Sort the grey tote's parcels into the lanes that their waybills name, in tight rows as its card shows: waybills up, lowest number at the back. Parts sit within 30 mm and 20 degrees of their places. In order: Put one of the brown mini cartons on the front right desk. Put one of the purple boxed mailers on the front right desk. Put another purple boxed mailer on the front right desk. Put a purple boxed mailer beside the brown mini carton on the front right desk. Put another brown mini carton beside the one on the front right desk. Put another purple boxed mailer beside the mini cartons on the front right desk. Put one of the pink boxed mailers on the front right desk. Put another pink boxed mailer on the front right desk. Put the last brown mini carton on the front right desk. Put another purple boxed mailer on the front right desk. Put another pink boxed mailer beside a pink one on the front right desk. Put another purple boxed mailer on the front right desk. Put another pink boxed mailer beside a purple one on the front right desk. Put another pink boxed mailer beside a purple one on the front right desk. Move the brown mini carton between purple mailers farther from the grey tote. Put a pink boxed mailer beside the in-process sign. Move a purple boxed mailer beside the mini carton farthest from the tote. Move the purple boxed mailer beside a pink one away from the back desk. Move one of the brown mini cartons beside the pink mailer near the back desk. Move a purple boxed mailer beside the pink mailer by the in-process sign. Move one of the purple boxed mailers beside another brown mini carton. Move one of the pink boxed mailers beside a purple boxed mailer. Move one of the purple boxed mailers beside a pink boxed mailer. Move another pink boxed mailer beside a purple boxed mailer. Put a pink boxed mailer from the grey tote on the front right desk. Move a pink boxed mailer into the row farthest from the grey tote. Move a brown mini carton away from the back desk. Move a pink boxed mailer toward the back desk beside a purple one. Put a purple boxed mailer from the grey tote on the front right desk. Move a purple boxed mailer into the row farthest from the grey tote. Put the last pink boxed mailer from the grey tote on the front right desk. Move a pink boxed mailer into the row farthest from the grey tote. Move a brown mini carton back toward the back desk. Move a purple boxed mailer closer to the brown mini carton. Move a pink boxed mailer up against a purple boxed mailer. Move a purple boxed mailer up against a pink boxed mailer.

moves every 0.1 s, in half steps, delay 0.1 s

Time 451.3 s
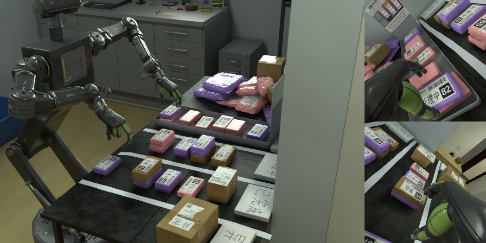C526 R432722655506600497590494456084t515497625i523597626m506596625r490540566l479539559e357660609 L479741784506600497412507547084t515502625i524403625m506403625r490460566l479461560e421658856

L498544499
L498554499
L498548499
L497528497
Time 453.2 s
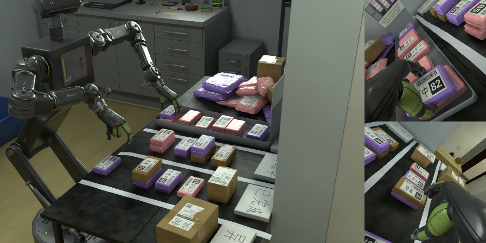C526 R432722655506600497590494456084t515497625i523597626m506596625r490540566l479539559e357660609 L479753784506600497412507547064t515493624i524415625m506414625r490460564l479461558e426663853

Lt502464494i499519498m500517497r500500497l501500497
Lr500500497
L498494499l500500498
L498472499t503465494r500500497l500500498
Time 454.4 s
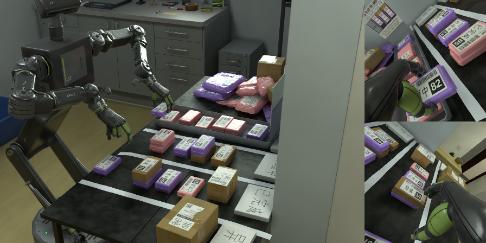C526 R432722655506600497590493456084t515497625i523597626m506596625r490540566l479539559e357660609 L466740758506600497411507545063t515493625i524415625m506415625r490459557l479459552e437670845

L448502410500498500500
L447512414
L443522419e545568406
L443534425500498500500e533570405
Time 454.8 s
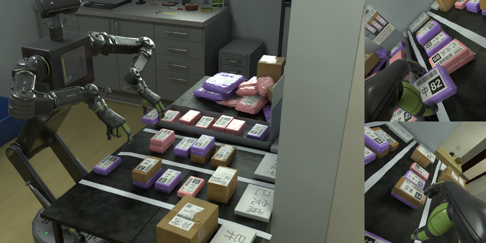C526 R432722655506600497590494456084t515497625i523597626m506596625r490540566l479539559e357660609 L456742742506600497411507544063t515493625i524415625m506415625r490458556l478458551e448685826

L446544435e517568415
L460552457e501556441
L477550480e493538470
L491532495e495518490
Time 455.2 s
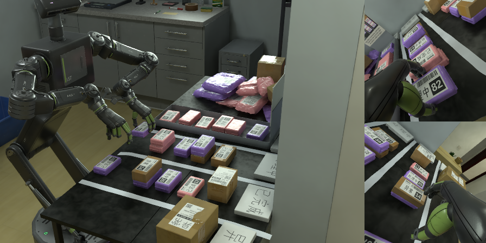C526 R432722655506600497590494456084t515497625i523597626m506596625r490540566l479539559e357661609 L447753730506600498410507543063t515493625i524415625m506415625r490458556l478458551e450697813

L496510501
hold
hold
hold
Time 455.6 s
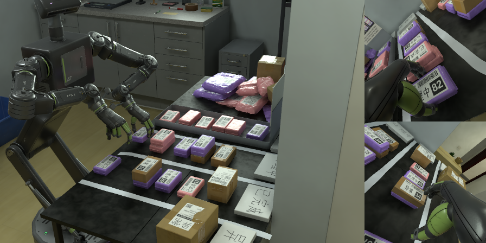C526 R432722655506600497590494456084t515497625i523597626m506596625r490540566l479539559e357660609 L446755730506600497410507543063t515493625i524415625m506415625r490458556l478458551e450698813

hold
L501498503
hold
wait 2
L498512499503500503500
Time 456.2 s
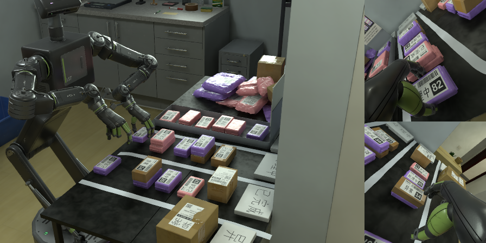C526 R432722655506600497590494456084t515497625i523597626m506596625r490540566l479539559e357661609 L447755730506600498410506543063t515493625i524415625m506415625r490458556l478458551e450698813

L498526499507498505500
L496530499509498505500
L496526499507500505500
L498514499505500504500
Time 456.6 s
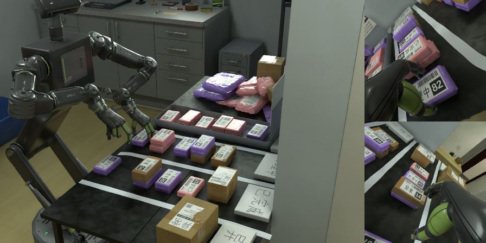C526 R432722655506600497590493456084t515497625i523597626m506596625r490540566l479539559e357661609 L446761729502600503410501543063t515493625i524415625m506415625r490458556l478458551e449700810

hold
hold
L497506503500500500500
hold
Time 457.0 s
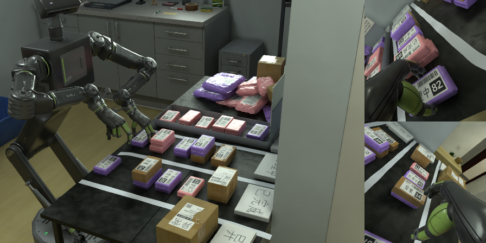C526 R432722655506600497590493456084t515497625i523597626m506596625r490540566l479539559e357661609 L446761729502600503410501543063t515493625i524415625m506415625r490458556l478458551e449700810

hold
L499510504
L499514504
L497516503
hold
